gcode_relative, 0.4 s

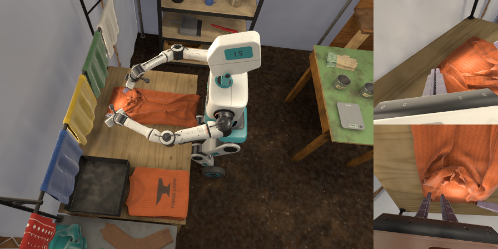R 686 -90 873, 44 -6 -89, 15 99 0, 29. L 772 106 827, 57 -42 -71, -60 -80 0, 3. Base. Camera 264 866 2304, -1 -46 -89, -99 -9 6

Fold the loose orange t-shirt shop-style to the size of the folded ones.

T1 G91 G1 X7.1 Y4.9 Z-22.3 A-0.4 B-1.1 C-9.1 S37.4
T2 G91 G1 X0.0 Y0.0 Z0.0 A0.0 B0.0 C0.0 S0.0
